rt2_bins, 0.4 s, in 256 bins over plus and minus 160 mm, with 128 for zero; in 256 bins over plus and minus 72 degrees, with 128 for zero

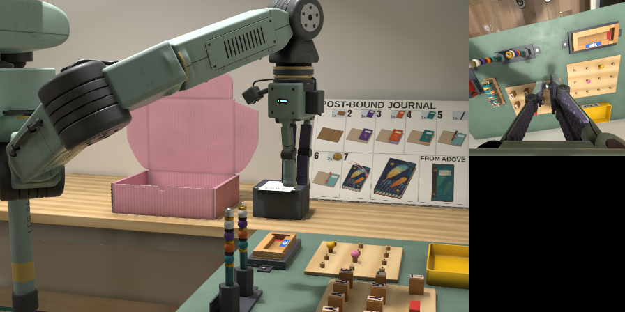R 693 30 191, 0 0 -100, 19 98 0, 11. Camera 898 -979 369, -28 95 -14, 96 29 0

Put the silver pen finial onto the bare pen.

0 105 106 139 128 128 151 255
